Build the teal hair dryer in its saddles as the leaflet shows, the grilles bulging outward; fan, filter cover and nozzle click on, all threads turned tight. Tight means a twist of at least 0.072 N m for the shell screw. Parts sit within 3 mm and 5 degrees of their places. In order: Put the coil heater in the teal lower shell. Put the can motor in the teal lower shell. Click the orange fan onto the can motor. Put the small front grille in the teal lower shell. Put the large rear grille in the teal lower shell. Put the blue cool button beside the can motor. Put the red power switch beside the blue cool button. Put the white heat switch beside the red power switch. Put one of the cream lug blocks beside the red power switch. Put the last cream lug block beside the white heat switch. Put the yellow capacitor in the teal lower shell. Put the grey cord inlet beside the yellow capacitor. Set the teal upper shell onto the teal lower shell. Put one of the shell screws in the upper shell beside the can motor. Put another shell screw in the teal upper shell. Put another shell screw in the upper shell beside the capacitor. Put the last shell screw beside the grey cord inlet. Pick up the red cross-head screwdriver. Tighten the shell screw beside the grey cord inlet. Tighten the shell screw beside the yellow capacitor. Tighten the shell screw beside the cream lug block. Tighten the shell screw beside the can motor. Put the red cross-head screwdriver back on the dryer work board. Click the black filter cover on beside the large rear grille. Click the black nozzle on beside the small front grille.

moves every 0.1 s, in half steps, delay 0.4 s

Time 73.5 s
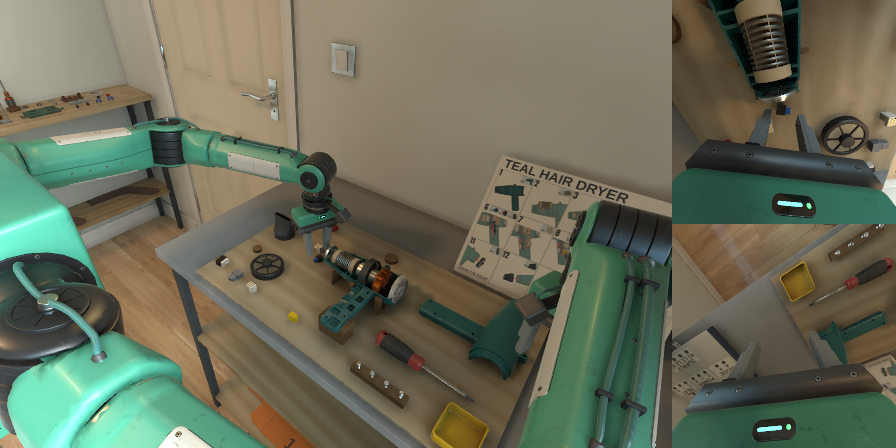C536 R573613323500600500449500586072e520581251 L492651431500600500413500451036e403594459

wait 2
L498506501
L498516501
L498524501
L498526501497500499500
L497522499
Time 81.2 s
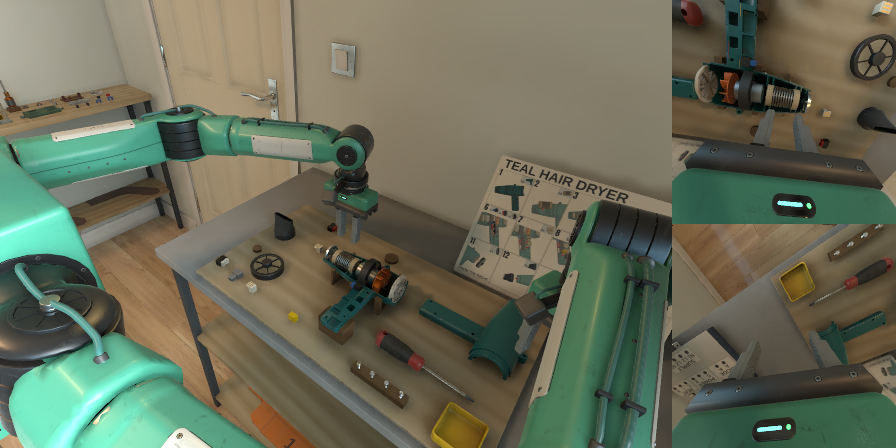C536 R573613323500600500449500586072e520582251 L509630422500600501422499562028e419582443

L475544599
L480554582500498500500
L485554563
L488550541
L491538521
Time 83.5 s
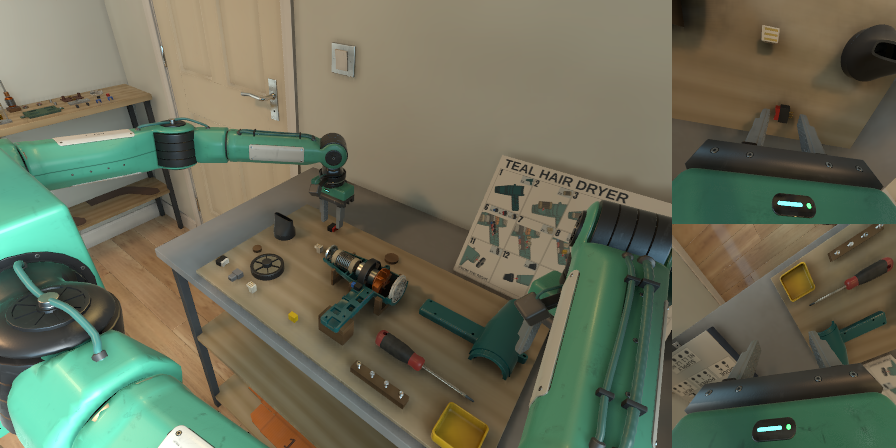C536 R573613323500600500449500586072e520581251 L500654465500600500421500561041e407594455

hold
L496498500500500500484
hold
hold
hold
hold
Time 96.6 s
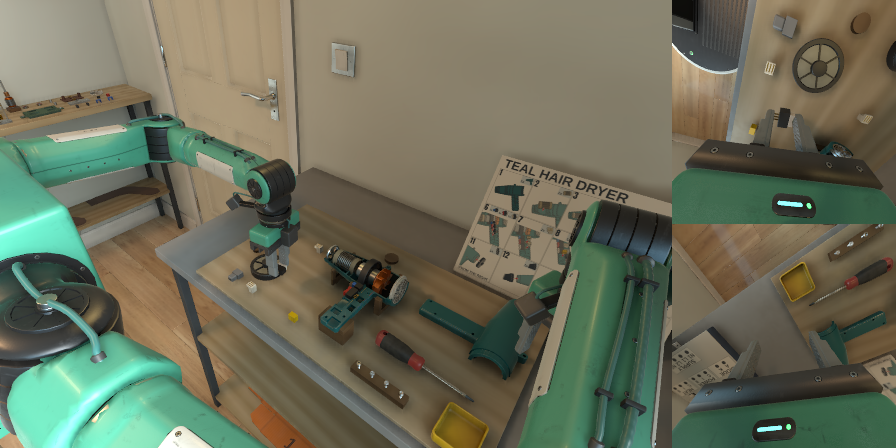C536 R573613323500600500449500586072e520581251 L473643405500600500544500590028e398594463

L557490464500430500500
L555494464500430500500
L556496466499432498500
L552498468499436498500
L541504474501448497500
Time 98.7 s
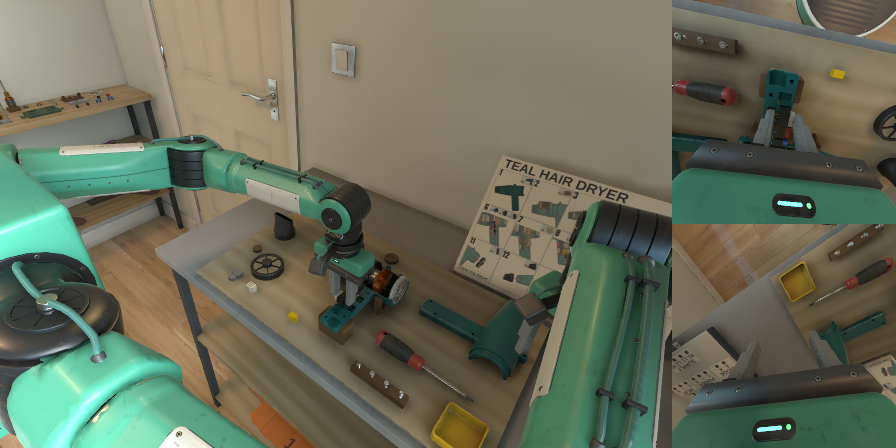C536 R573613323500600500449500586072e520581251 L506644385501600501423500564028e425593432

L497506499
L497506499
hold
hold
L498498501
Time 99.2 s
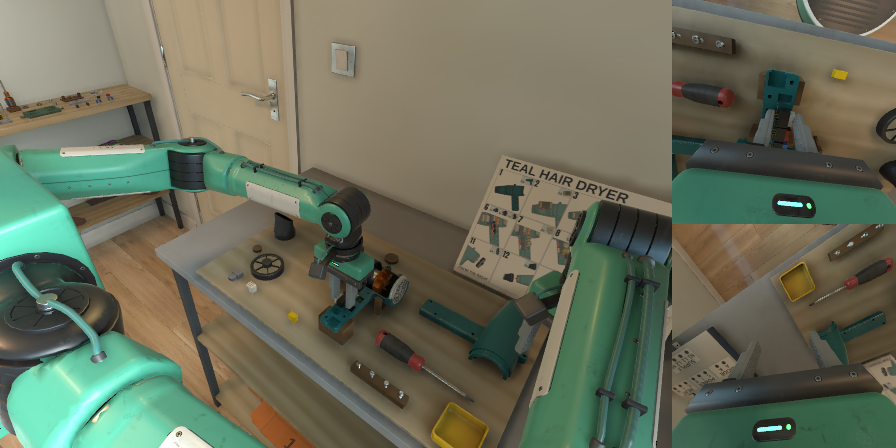C536 R573613323500600500449500586072e520581251 L506646385501600501423500564028e425595432

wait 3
R486500507500494500460 L497498499500500500511
R474504516500488500460 L497496499
R456510529500482500462 L496488500
R438514540500474500500 L494480502
R423520550500464500500 L493480503
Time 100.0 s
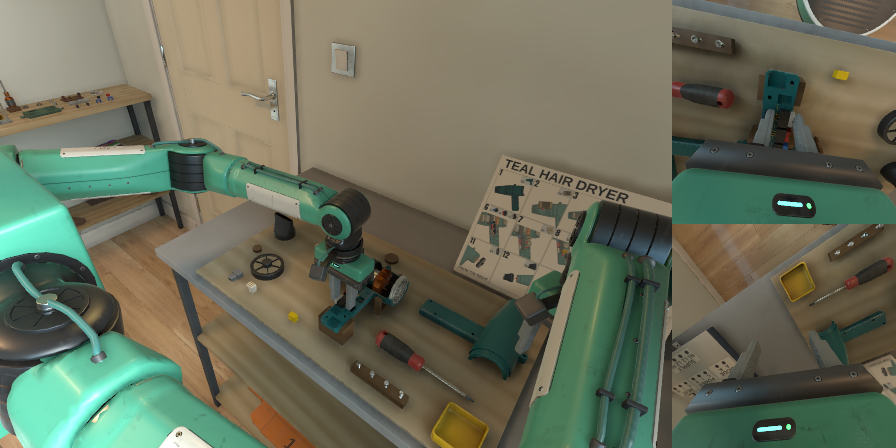C536 R573613323500600500449500586072e520581251 L507646385501600501423500564028e425595432

R413524558500460500500 L486482507
R410524562502460499500 L470480518500498500500
R409524560501458502500 L453476528500494500500
R409522560501458502500 L432474540500492500500
R408524562501458502500 L416472551498492501500e445496574
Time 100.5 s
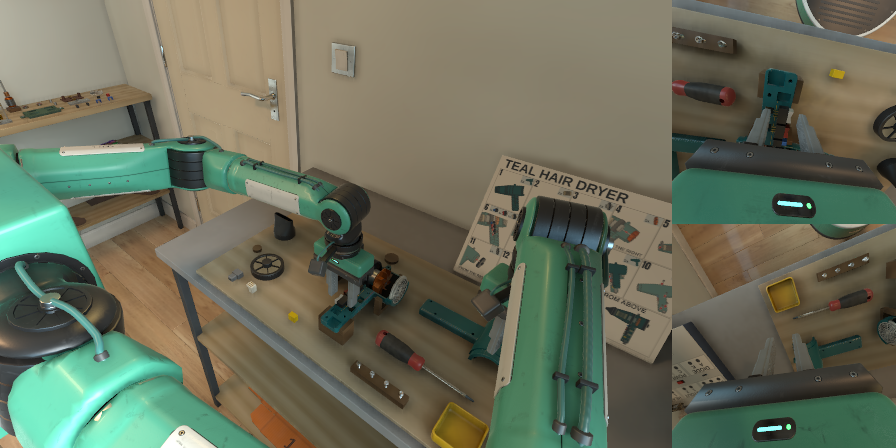C536 R558618334500600499429501570026e521582252 L506643385501600501423500564039e424594433

R407524560500460500500 L410472555498492501500e435492578
R409524560500460500500e524514553 L406474557500492500500
R411524559501458502500e524514559 L403476555501492502500
R409524560501458502500 L404476557499492503500
R409526560501460502500 L404476557499492503500
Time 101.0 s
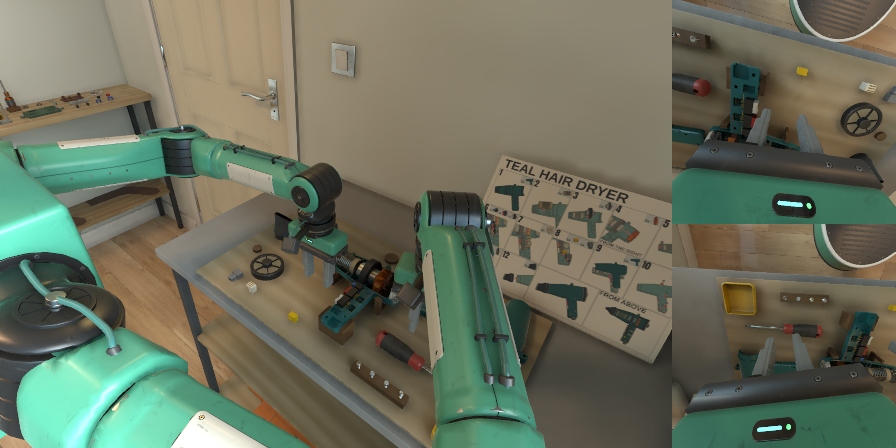C536 R535625350500600500408500540026e525585259 L491637394502600501420501560039e415593447

R410524562500460500500 L404476557499490503500
R409524560500458500500 L406474557499490503500e411474553
R409524560503458501500 L405474559501492502500e402456552
R409524560503460501500 L404474557501492502500e397468545
R409524560500460500500 L404476557498490501500e394484536
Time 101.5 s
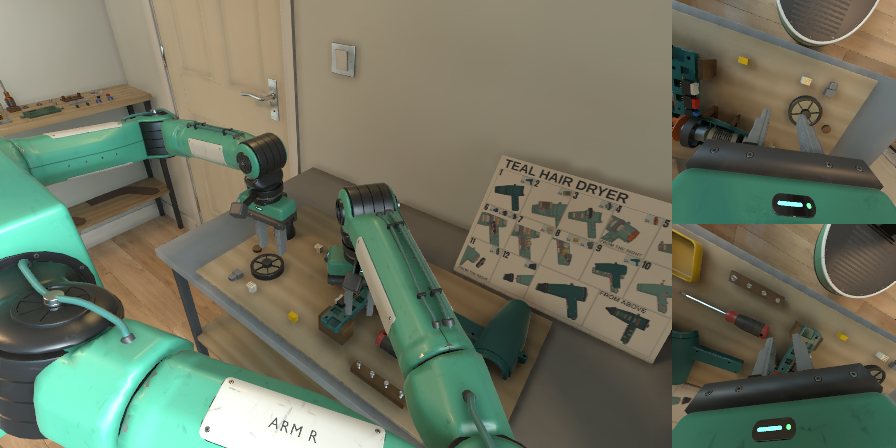C536 R511632367500600500400500501026e531591278 L466631410501600501416501554039e393592467

R409526560500458500500 L405476559498490501500
R410526562500458500500 L405476559501492502500
R409526560500460500500 L406474557501492502500
R410524557501460502500e472520607 L406474557499492503500
R421520551503464501500 L404476557499492503500
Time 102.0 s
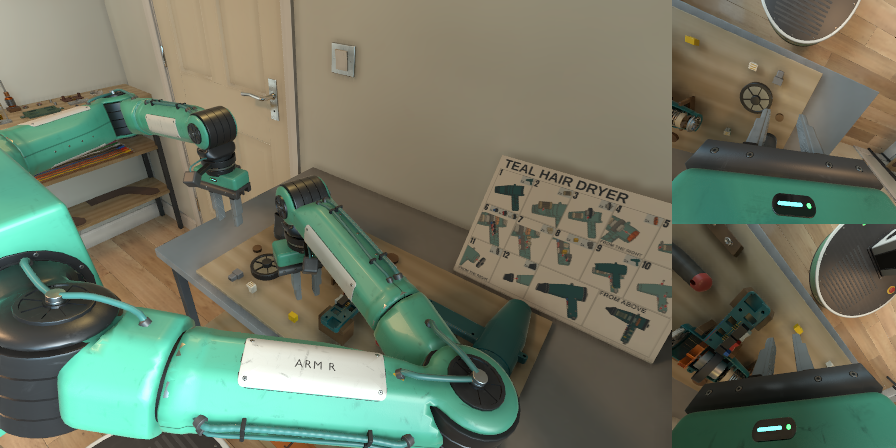C536 R486640383500600500407500462026e533599306 L440624426501600500411501546039e365585480

R433518542502470499500 L408476556500492500500
R452512531500478500500 L419476547500492500500
R470506518501486502500 L432480540501492502500
R488504507 L453486528
R497502499502498499500 L470490516501498502500
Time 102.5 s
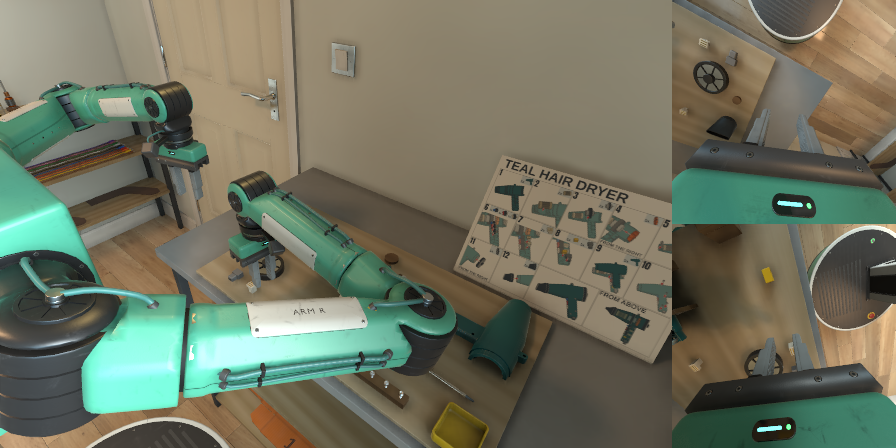C536 R462647400500600500429500430026e527605336 L414618443500600500408500539039e332583483

L486494507
R501498497500500500500
hold
R501498497
hold
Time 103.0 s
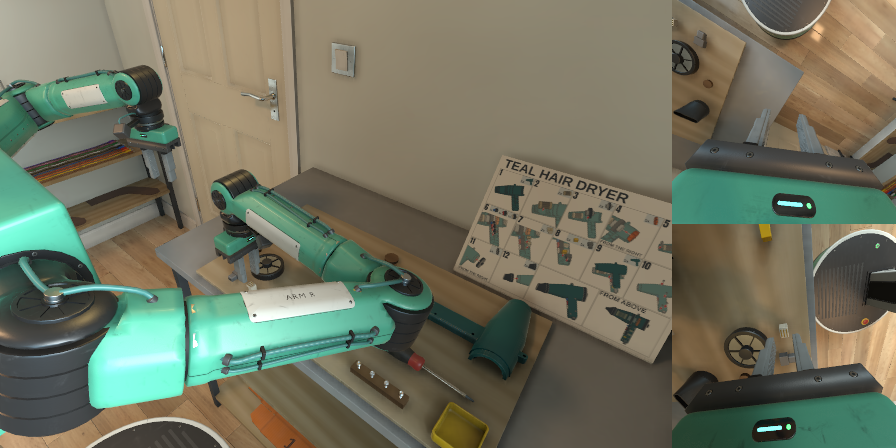C536 R455650405500600500438500422026e523607344 L397613453500600500406500534039e311582480

hold
R501498497 L502498495
R503498497
hold
hold
hold
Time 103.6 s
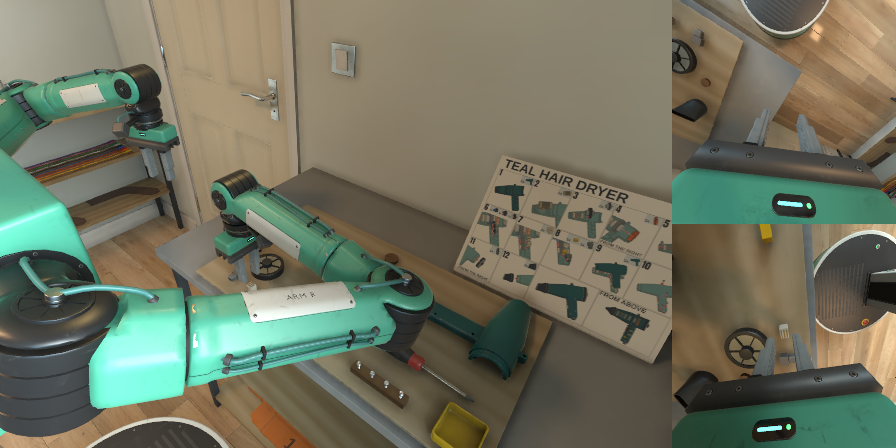C536 R455649405500600500438500422026e523607344 L396613454500600500406500533039e310582479

R500508496
R502518493500502500500
R502526493
R502528493500502500500
R500520496
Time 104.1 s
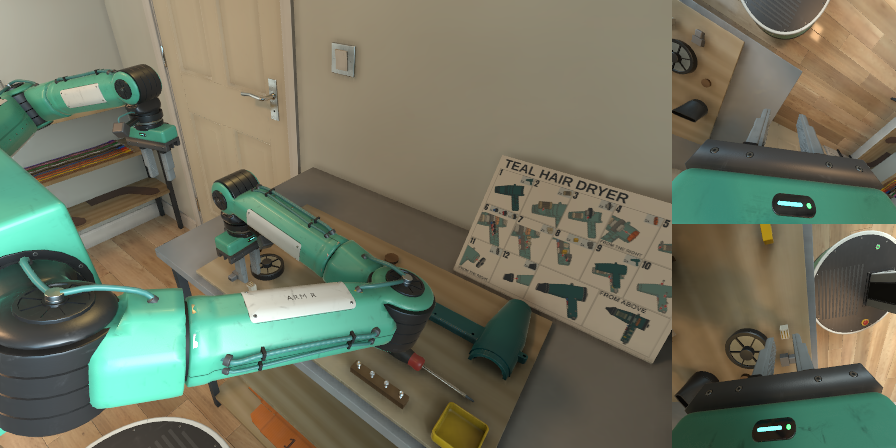C536 R455650405500600500438500422026e523607344 L397613453500600500406500533039e311582480

R501512497
hold
R499500498
hold
hold
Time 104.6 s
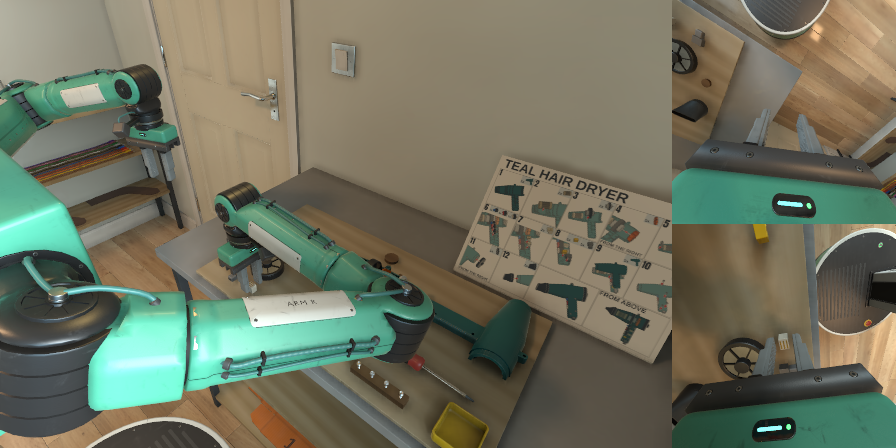C536 R456656404500600500436500423026e523610342 L397613453500600500406500533039e311582480

R499498498500500500484
hold
hold
hold
hold
R501500497500500500496
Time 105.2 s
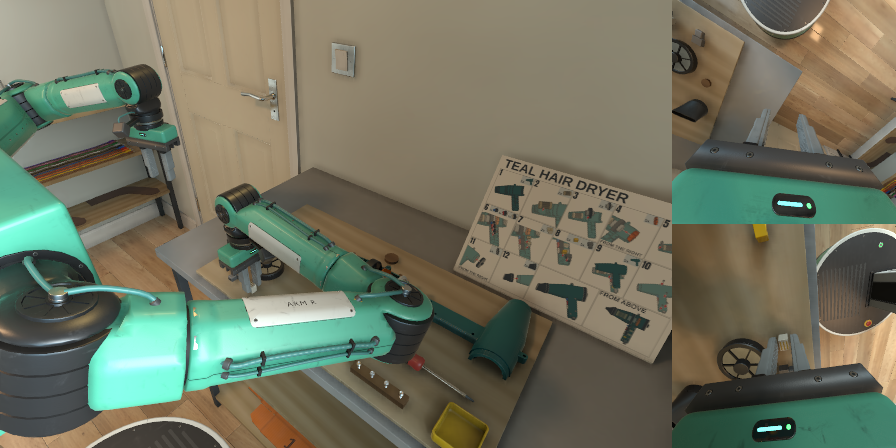C536 R456656404500600500436500423014e523611342 L397613453500600500406500533039e311582480

R501500497500500500504
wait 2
R499490496
R499482496
R503478497
R509476496
R527468492
R546460485
R569456478 L500498496
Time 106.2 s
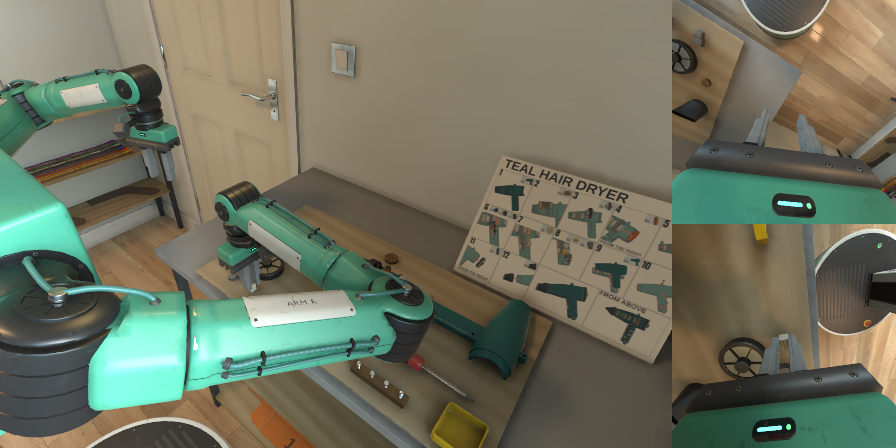C536 R456655404500600500436500423013e523610342 L397613453500600500406500533039e311582480

R588454473
R600460471
R606468469502498499500
R608474468
R608480468e514470418
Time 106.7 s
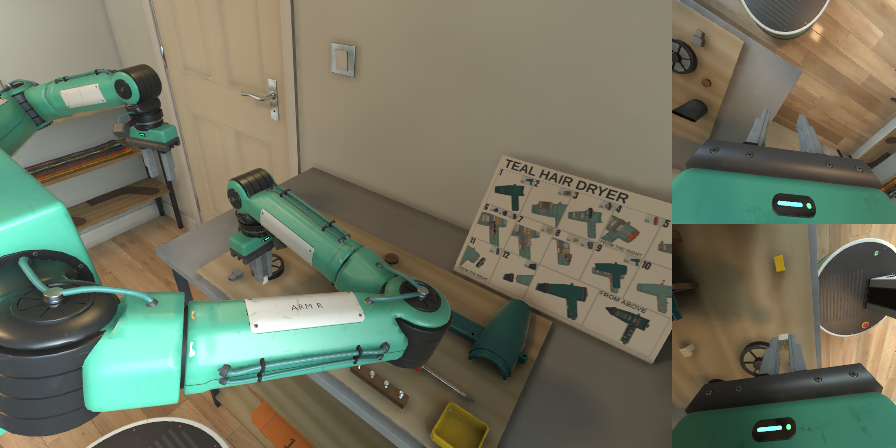C536 R466646401500600500437500423013e528604334 L397613453500600500406500533039e311582480

R606490469e508478424 Le500494500
R600498471e502490437
R583506475
R561514481502498499500
R536514489
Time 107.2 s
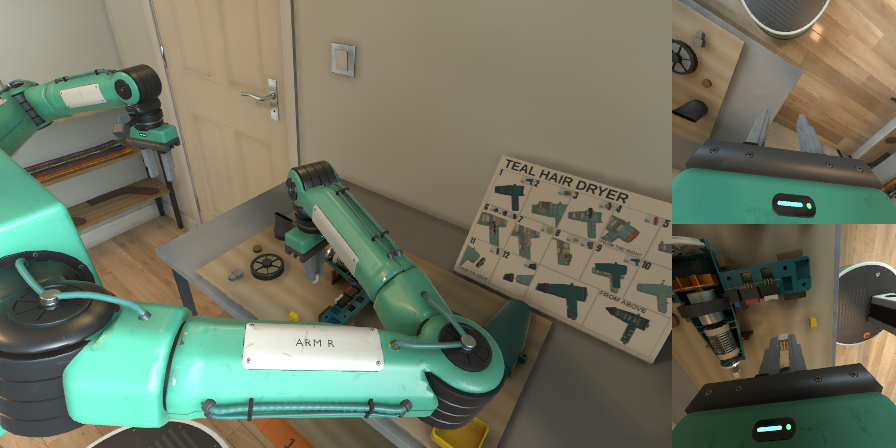C536 R495637393500600501437501422013e534596310 L397613453500600500406500533039e311582480

R515510494499500498500
R506506498
hold
hold
hold
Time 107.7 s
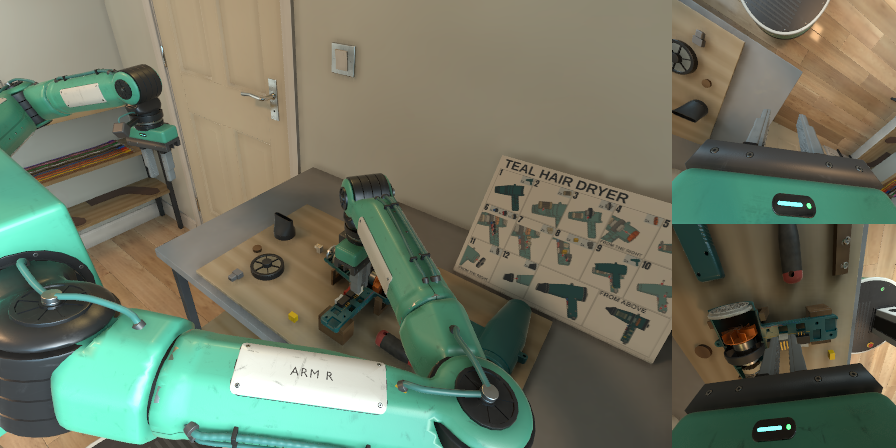C536 R516640387500600502438501422013e534595296 L397613453500600500406500533039e311581480

hold
hold
R496498501
hold
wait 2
R499500496
